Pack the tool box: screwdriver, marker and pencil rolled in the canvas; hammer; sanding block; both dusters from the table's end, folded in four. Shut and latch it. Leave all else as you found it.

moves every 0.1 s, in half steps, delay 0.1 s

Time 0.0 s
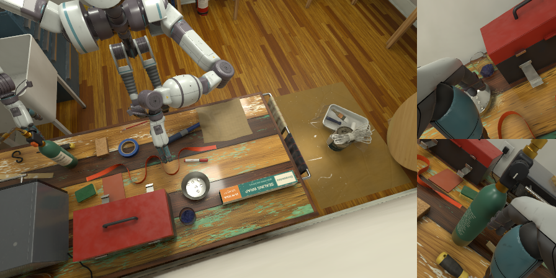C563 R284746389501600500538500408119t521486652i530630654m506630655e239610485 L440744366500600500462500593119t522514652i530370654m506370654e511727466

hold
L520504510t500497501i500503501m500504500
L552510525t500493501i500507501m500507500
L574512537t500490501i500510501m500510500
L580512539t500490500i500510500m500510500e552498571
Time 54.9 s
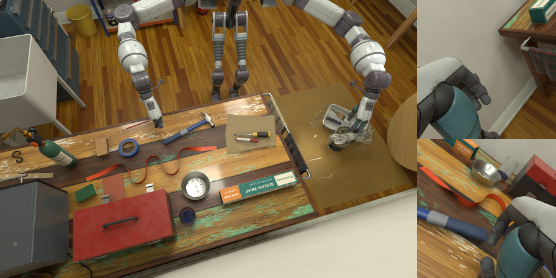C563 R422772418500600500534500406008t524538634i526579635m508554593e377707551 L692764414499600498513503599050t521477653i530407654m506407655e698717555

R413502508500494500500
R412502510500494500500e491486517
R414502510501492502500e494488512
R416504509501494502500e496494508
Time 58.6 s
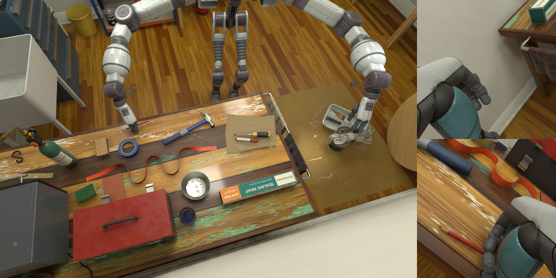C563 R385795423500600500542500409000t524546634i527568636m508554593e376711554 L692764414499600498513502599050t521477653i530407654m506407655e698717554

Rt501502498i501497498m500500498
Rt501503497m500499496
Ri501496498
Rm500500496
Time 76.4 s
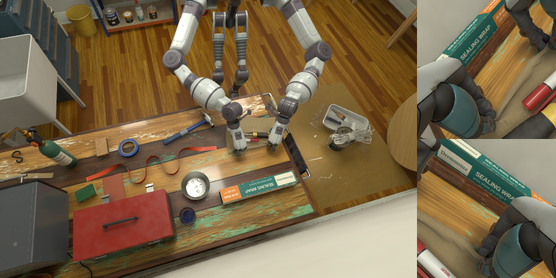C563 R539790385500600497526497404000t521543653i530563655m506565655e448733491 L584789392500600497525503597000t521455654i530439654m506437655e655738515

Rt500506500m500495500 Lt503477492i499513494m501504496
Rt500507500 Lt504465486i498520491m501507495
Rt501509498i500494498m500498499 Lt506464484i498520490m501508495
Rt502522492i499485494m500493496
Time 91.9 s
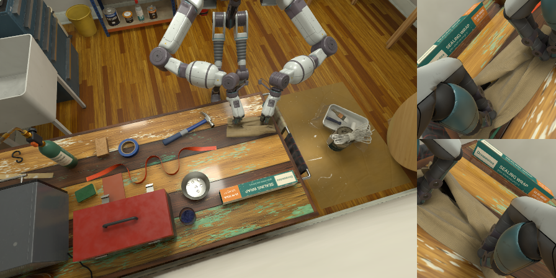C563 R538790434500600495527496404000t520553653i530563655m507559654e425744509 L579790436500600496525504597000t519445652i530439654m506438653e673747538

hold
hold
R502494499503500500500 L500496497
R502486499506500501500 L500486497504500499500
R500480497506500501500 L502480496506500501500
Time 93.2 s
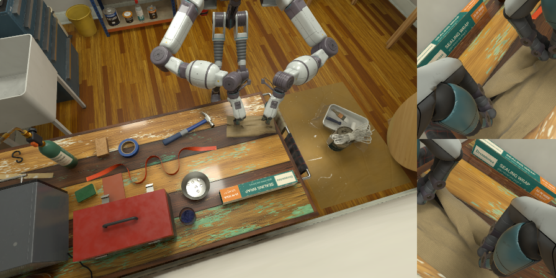C563 R539779428500599512527512404000t520550653i530565655m506564655e430736501 L579779430500599512525489596000t519446652i531435655m506437654e668740527

R500484470514500499500t501507498i500495498 L501482469516500501500t502491496
R501492482t501502499i500498499m500499500 L501490482508500501500t502495497i500505498m500501499
R501498494503500500500i500499500 Lt502500500i500502500m500499501
Lt501500500i500501500m500499501
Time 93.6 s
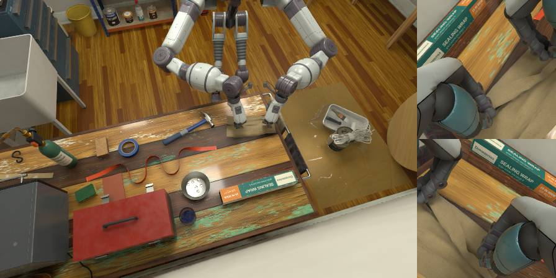C563 R539777423500598521527520406000t520551653i530565655m506564654e434734498 L579776425500598521525480595000t519446652i531436654m505437654e664737522

Ri500498499 Lt501500500i500501500
L499502498
R500500500t501503499 L499502498
Ri500498499
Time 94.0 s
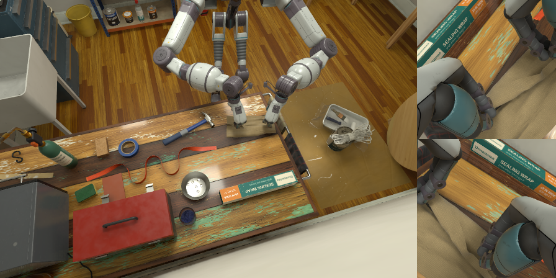C563 R539776424500598521527520406000t520551653i530565655m506563654e434734498 L579776425500598520525480595000t519448652i531435655m505436655e664738522

Rt501503499
R501500502 Lm501501500
R504502512493496500500t501498500i500502500m500504500 L501502512494504499500t501504500i501496500m500497500
R511504524484492499500t501487501i500513501m500509499 L505504526487508500500t501515501i501485501m500490500
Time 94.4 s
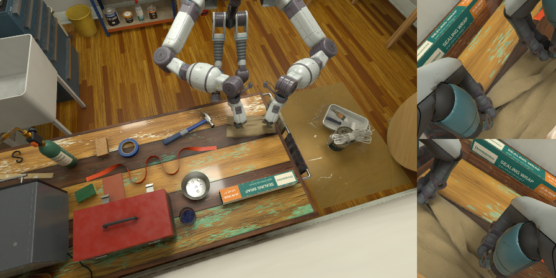C563 R539776424499598519528518406000t520551653i531566654m506564654e433734498 L579776426500598519526482595000t519449652i531435655m505435655e665738523

R514506535482490499500t501477501i501520501m500523501 L510506536481510502500t501525501i501477501m500478501
R515504536480490497500t500479500i500520500m500519500 L508504537478510501500t500521500i499479500m501484499
R515504536480490497500t500488499i499511499m500514500 L507506535480510500500t500512500i498488499m501487500
R514508535482490499500t500496500m500505500 L507508532483510501500t501504500i499496499
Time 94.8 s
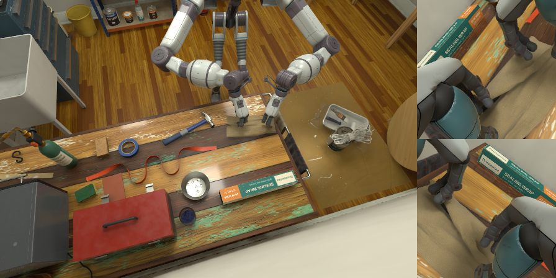C563 R542777431500600504535504406038t521528653i531587655m506586654e429738503 L581777433501600504533496594039t520473653i531411655m506415654e673740533

R510516523487490500500 L505516524488510501500
R506522511 L501522514496508501500
R504528505500496500500e498504504 L500526507i499501500
R505530504502494499500 L501528504501504502500t501499501
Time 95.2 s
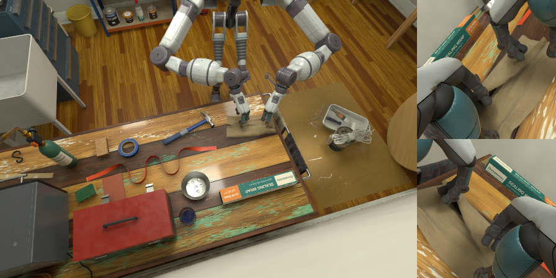C563 R544782435500600498540498408040t521527654i530588654m506588655e427740505 L582781437500600498538501592042t521474653i531410655m506412655e677742538

R504526505 L501528504500506500500
R504526505500496500500 L500526507500504500500t500499500e505502506
R503522500 L500522503500502500500
R502520499 L499518498
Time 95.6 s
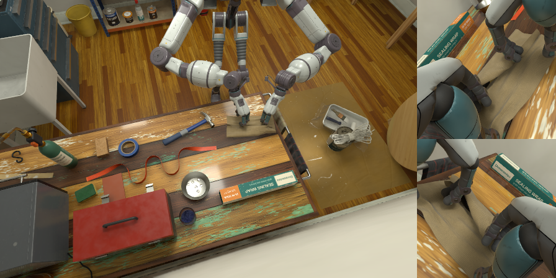C563 R545787435500600498543498410040t521527654i530588654m506588655e427742506 L582787438500600498541501591041t521473653i530411655m506412655e677743540

R500518497 L499518496
R500518497 L499516496
R500512497 L499510498
hold
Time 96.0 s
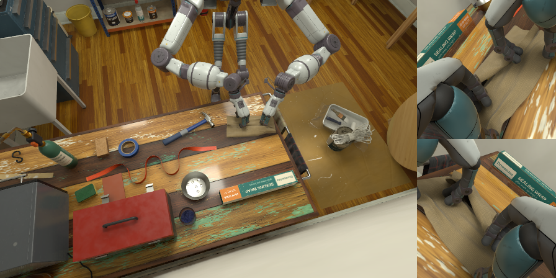C563 R545790435500600498543498410041t521527654i530588654m506588655e427743507 L581789437500600498541501591041t521473653i530411655m506412655e677744540

hold
R502508496t501504500m500499500 L499506496t501499500i500501500m500502500
R502508496500500500500t501507500i500497500m500495500 L498506494t501496500i500505500m500505500
R502508493i500496501m500495500 L497506492i500505500m500505500
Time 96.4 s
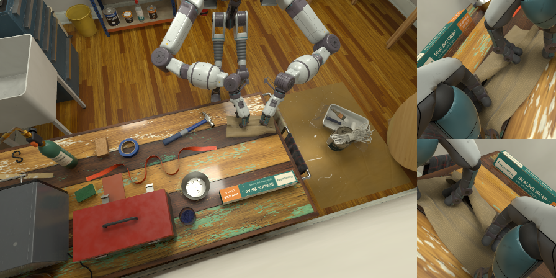C563 R545790435500600499543499410038t521528654i530587654m506586655e428743506 L581789437500600499541501591039t521473653i530413655m506414655e676744539

R501508492t501507500m500495500 L497506492t500495500i500505500m500506500
R501508492t500506500i500495500m500495500 L498506494t500496500i500505500m500506500
R501508492t500506500i500493500m500495500 L500506493t500496500i500505500m500506500
R502508493t500507500i500493500m500495500 L498506491t500495500i500505500m500506500
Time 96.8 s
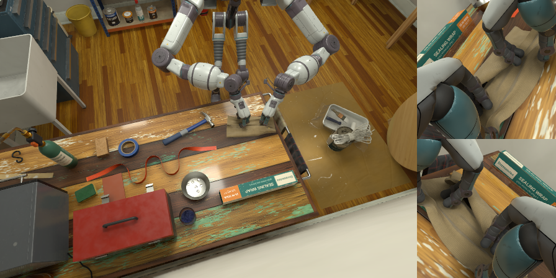C563 R546790433500600499543499410026t521534654i530581655m506580655e429743505 L581789435500600499541501591028t521469653i530420655m506422655e675745538

R502508493t500507500i500493500m500495500 L498506491t500495500i500505500m500506500
R501508492t501508499i500493499m500495500 L498506494t501495500i500505500m500506500
R501508492t501508499i500493500m500494500 L498506494t501494500i500505500m500506500
R502508493t501507499i500494500m500494500 L498508491t501494500i500506500m500506500
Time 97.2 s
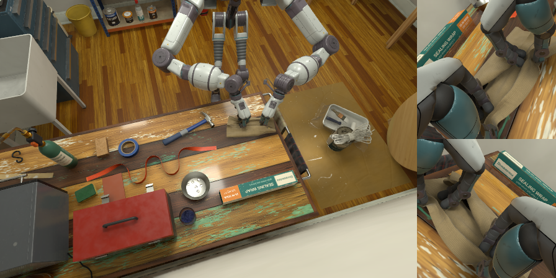C563 R546790432500600499543499410011t521541654i530572655m506573655e430743505 L580789434500600499541501591017t521465654i530426655m506429655e675745537

R502508493t500506500i500494500m500494500 L498508491t500494500i500506500m500506500
R502508493t500505500i500493500m500494500 L497508492t500493500i500506500m500506500
R502508493t500505500i500493500m500494500 L497508492t500493499i500506499m500506499
Rt500506500i500493499m500494500 Lt501492499i500506499m500505499
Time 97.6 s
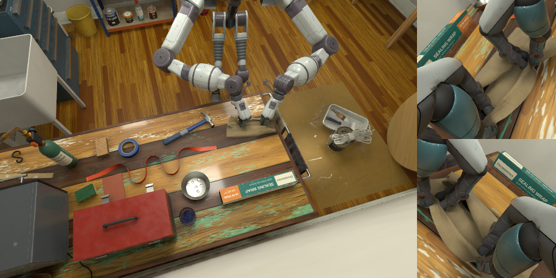C563 R547790431500600499543499410000t521546654i530565655m506565655e430743505 L579789433500600499541501591004t521459654i530434655m506437655e674745536

Rt501504499i500496499m500498499 Lt501492499i500505499
Rt502517494i499488495m500495497 Li500504500
Rt503530488i498480491m501490495 Lt500493500
R500508497t505539482i498473487m501488494 Lt500493499
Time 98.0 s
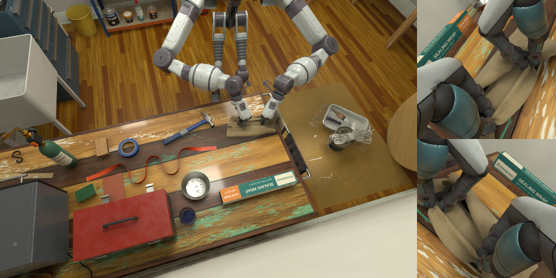C563 R547790431500600498543499410000t521548654i533563655m506561654e431743505 L579789433500600499541501591000t521456654i530437655m506439654e674745536

Ri495475488 Lt501491497i500506498m500502499
Ri493479489 Lt503477492i499516494m500507497
Rt506536484i496476489 Lt504465485i498524489m501511494
Lt505462483i498526488m501511494
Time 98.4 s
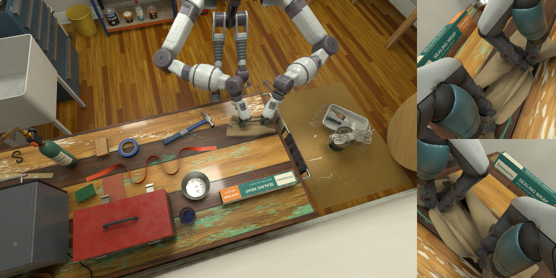C563 R547790431500600498543498410000t519550653i531562655m504561653e431744504 L579789433500600499541501591000t521454654i530438655m506441654e674745536

Lt505462483
hold
hold
R496504498 L503506498
R494496499 L504498499500498500500
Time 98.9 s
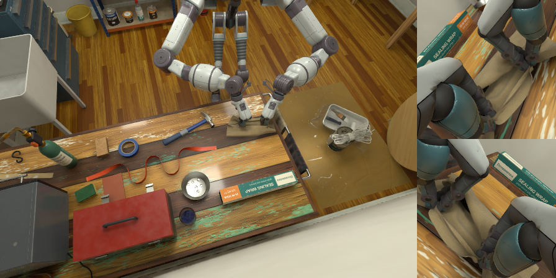C563 R547790431500600498543498410000t519550653i531562655m504561654e431744505 L579789433500600499541501591000t521454654i530438655m505442653e674745536

R493488500503504500500 L506488501501496502500
R494480502503506500500e496486495 L507480500503496500500
R494476502503506500500 L508478501502496499500
R492474496506504501500 L508476497504494499500
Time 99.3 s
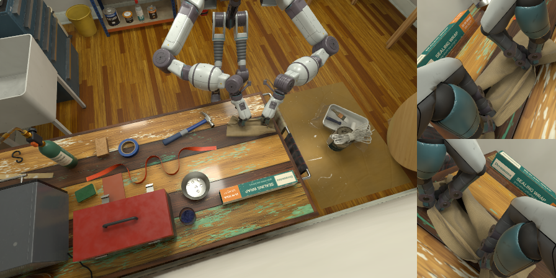C563 R547787431500600500540500409000t519550653i531562655m504561654e430741504 L580786433500600500539500592000t521454654i530438655m505442653e674744536

R491476492508504501500 L508478491510494500500
R489476486511504501500 L510476487512496499500
R488476484512504503500 L512476486513496497500
R490476480514504502500 L511476481514496499500
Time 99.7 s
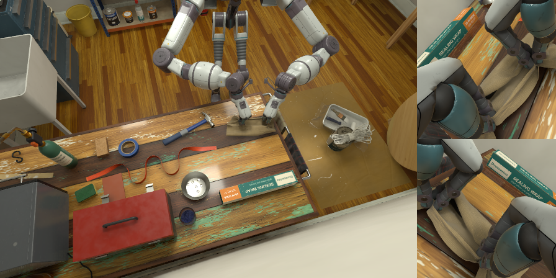C563 R546782430501600507538506408000t519550653i531562655m504561654e432738501 L580781431499600506536494593000t521454654i530438655m505442653e672741531

R489482473517504502500 L512478473516498498500
R488486469517504502500 L513482470516498498500
R488486469514502502500 L513484470516498498500
R488492481508500501500
